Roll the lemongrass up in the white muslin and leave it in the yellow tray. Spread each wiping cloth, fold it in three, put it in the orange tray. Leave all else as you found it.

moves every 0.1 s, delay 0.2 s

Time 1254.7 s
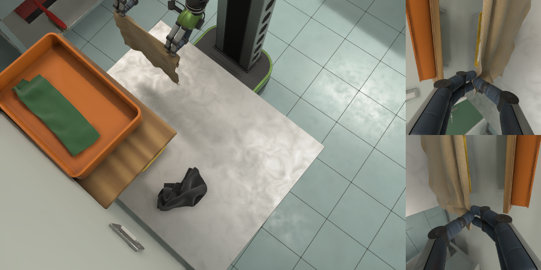C573 R432742431447559439461419456000t500492645i512503647m488503646e479729532 L474742394447560440539580545000t500508645i512497646m488496646e569729451

R483457481491500508500 L484457480491500508500
R484457482491500508500 L484457481490500508500
R484456482491500508500 L484456482490500508500
R484456482491500508500 L484456482491500508500
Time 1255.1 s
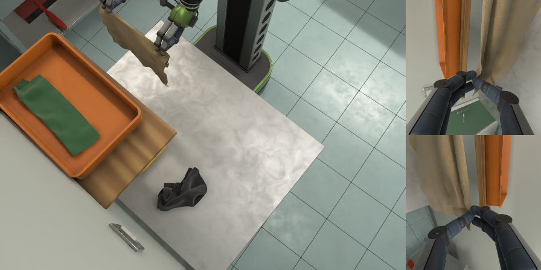C573 R426727423442547434469412465000t500492645i512503647m488503646e477729524 L468727387442548434531588536000t500508645i512497646m488496646e561730447

R485456483491500508500 L485456482491500507500
R485456483491500508500 L485456483491500507500
R486456484491500508500 L486456483491500507500
R487456486492500507500 L488456485492500507500
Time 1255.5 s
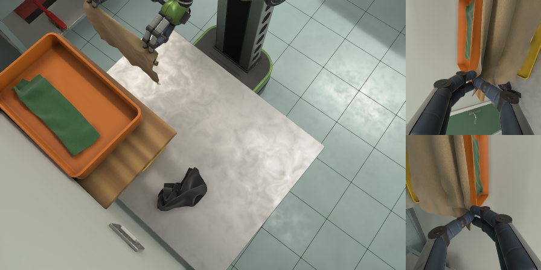C573 R420711417438535429477406474000t500492645i512503647m488503646e473730515 L462711380438535430524594526000t500508645i512497646m488497646e553730443

R489457488493500506500 L490457487493500506500
R490457489494501505500 L491457489494500506500
R491457490495501505500 L492457490494500505500
R491457490494500505500 L491457490494500505500
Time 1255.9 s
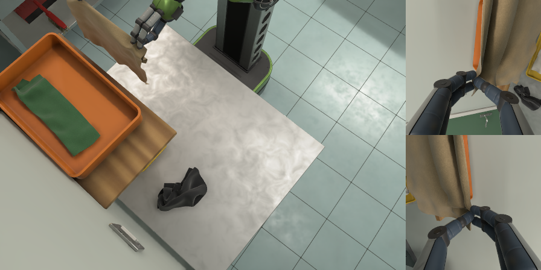C573 R415696412436524427484403482000t500492645i512503647m488503646e469729505 L457696375436525427516597518000t500508645i512497646m488497646e543728439

R490459489494500505500 L490459488494500505500
R486465484494500505500 L486465484494499505500
R482473479495500505500 L482473479495499504500
R478482475497500503500 L479482474
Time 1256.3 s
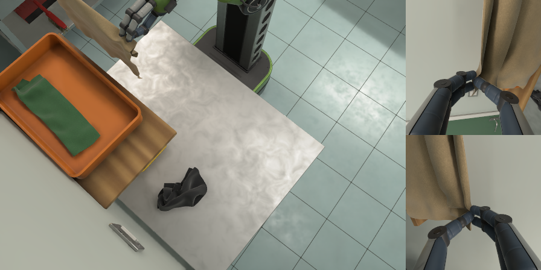C573 R411682407435515426490401489000t500492645i512503647m488503646e465726494 L453682370435516426510599512000t500508645i512497646m488497646e533726433

R476490472500500500500 L477489472499500500500
R475494471 L476494471501500499500
R475496471502500498500 L475496471502500498500
R475497472503500498500 L476498472503500498500
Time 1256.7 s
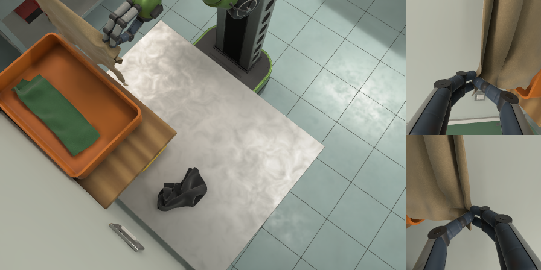C573 R403678398435513425491401490000t500492645i512503647m488503646e459722484 L445677361435514425509599510000t500508645i512497646m488497646e524721427

R476498473503500497500 L477498473503500498500
R479499476504500497500 L479499476503500497500
R482500480504500496500 L482500479504500496500
R484503482505500496500 L484503481505500496500
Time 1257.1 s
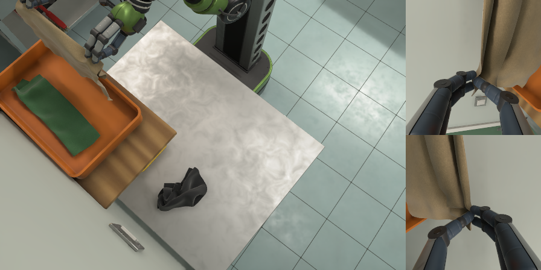C573 R394677388435518426488402487000t500492645i512503647m488503646e453717476 L436677351435518426512598513000t500508645i512497646m488497646e517716420

R485505483505500496500 L485505482505500496500
R485508484505500496500 L486507483505500496500
R486509484505500496500 L487509483505500495500
R487511485505500495500 L487512484505500495500
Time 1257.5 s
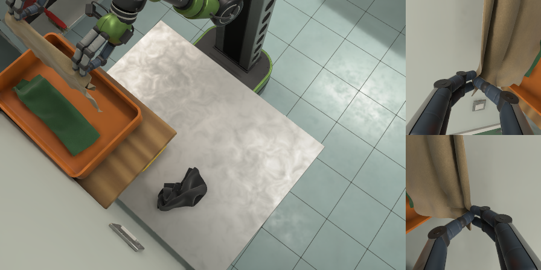C573 R388679381436525427483403481000t500493645i512503647m488503646e449712470 L430679344436525427517597519000t500508645i512497646m488497646e511711415

R488513486505500495500 L488513486505500495500
R491512490505500496500 L491512490505500496500
R494509494504500497500 L495509494
R498505498 L498505497502500499500
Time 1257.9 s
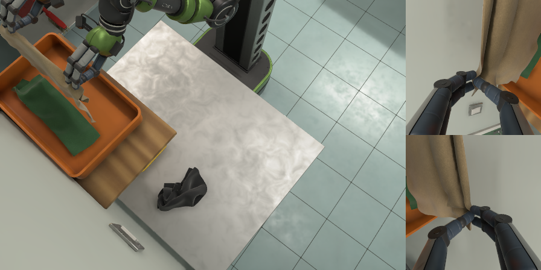C573 R384684376438533429478406475000t500493645i512503647m488503646e445708466 L425683339438534429522594525000t500508645i512497646m488497646e508707411

hold
Rt500524486
hold
hold
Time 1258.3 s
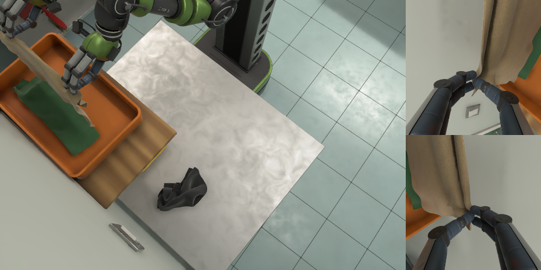C573 R383685375438536430476407473000t500493645i512503647m488503646e445707465 L425685338439535430523594527000t500508645i512497646m488497646e507707410

hold
R500499501
hold
hold
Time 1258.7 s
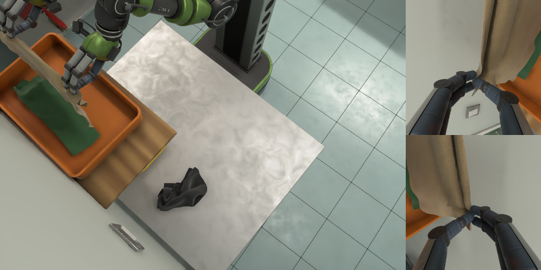C573 R383685375438536430476407473000t500493645i512503647m488503646e445707465 L425685338439535430523593527000t500508645i512497646m488497646e507707410

hold
hold
hold
hold
